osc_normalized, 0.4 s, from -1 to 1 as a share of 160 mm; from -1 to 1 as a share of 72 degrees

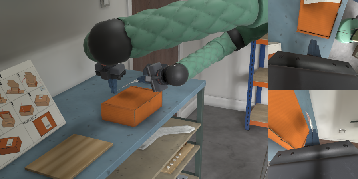R 696 195 160, 95 -7 -31, 31 6 95, 0. L 704 350 156, 8 -25 -96, -98 -21 -3, 0. Base. Camera -386 1430 724, 63 -69 -35, -75 -67 -2

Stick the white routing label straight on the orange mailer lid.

[-0.004, -0.002, -0.032, 0.000, 0.000, 0.000, 1.00, 0.000, -0.006, 0.002, 0.000, 0.000, 0.000, 1.00, 0.000, -0.001, -0.001]
